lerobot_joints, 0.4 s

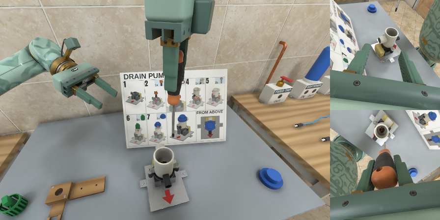R joints 137 6 -85 79 -103 130 -43, 428 25 371, -1 0 -100, 97 -26 -1, 33. L joints 93 58 -69 84 -69 106 -108, 503 224 262, -23 -85 -46, -97 26 0, 54. Torso joints 240. Base. Head 8 39. Camera 194 12 486, 77 10 -63, 13 -99 0
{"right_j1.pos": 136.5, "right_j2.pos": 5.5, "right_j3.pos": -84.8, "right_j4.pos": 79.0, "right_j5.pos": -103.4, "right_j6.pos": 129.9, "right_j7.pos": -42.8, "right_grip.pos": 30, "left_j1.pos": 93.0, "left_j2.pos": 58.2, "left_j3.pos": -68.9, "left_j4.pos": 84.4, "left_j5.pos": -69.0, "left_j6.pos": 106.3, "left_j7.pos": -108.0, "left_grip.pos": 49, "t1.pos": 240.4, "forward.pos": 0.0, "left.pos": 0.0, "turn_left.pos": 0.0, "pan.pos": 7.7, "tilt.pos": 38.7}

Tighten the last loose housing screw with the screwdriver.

{"right_j1.pos": 136.8, "right_j2.pos": 2.5, "right_j3.pos": -86.0, "right_j4.pos": 80.1, "right_j5.pos": -99.5, "right_j6.pos": 124.4, "right_j7.pos": -83.5, "right_grip.pos": 21, "left_j1.pos": 93.1, "left_j2.pos": 58.3, "left_j3.pos": -68.9, "left_j4.pos": 84.4, "left_j5.pos": -69.0, "left_j6.pos": 106.3, "left_j7.pos": -108.0, "left_grip.pos": 49, "t1.pos": 240.3, "forward.pos": 0.1, "left.pos": 0.0, "turn_left.pos": 0.0, "pan.pos": 7.6, "tilt.pos": 38.7}
